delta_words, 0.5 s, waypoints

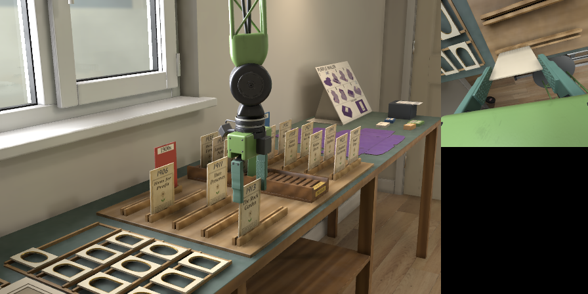R 60 370 1075, 0 100 0, 56 0 83, 89. Camera 489, 0 24 97, 100 2 0

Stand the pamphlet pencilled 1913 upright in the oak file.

R right 8 up 52 away 24 close 2
